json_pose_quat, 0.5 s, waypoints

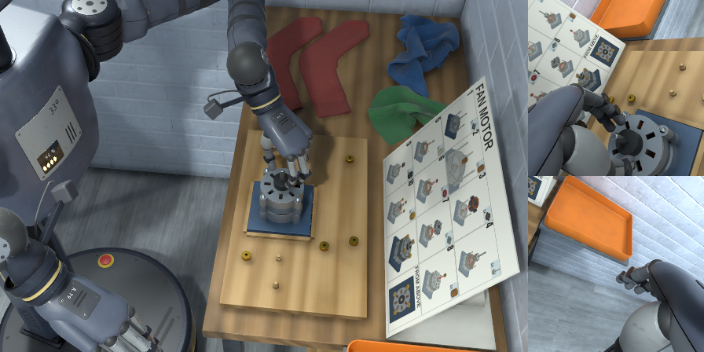R 404 -271 277, 0 0 -100, 100 0 0, 96, tips 15 -12 123, 21 106 124, 4 106 125, -13 107 122, -28 104 102. L 466 185 135, 0 0 -100, -92 38 0, 37, tips 15 -21 124, 24 -72 125, 7 -72 125, -10 -41 65, -22 -40 58. Camera 721 -523 1049, -24 58 -78, 92 38 0
{"right": {"position": [0.404, -0.271, 0.277], "rotation": [0.000, -0.707, -0.707, 0.000], "gripper": 0.096, "thumb": [0.015, -0.012, 0.123], "index": [0.021, 0.106, 0.124], "middle": [0.004, 0.106, 0.125], "ring": [-0.013, 0.107, 0.122], "little": [-0.028, 0.104, 0.102]}, "left": {"position": [0.466, 0.185, 0.135], "rotation": [0.000, 0.556, -0.831, -0.001], "gripper": 0.037, "thumb": [0.015, -0.021, 0.124], "index": [0.024, -0.072, 0.125], "middle": [0.007, -0.072, 0.125], "ring": [-0.010, -0.041, 0.065], "little": [-0.022, -0.040, 0.058]}}

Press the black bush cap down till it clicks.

{"left": {"gripper": 0.022, "thumb": [0.015, -0.028, 0.124], "index": [0.024, -0.064, 0.125], "middle": [0.007, -0.064, 0.125], "ring": [-0.010, -0.040, 0.066], "little": [-0.021, -0.039, 0.059]}}
